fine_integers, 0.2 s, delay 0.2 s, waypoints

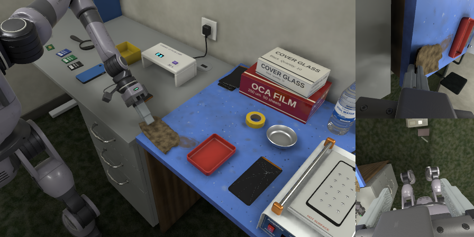R 403 11 392, 0 0 -100, 0 -100 0, 94. L 243 467 23, 72 -4 -70, 69 -5 72, 3. Camera 798 97 667, -53 48 -70, 70 71 -5
40275,1091,39204,31414,11,7,9400,24331,46711,2322,18007,16848,7188,336

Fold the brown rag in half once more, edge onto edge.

40312,1092,39098,31414,19,-4,9400,27511,46366,5822,20796,19629,3530,0
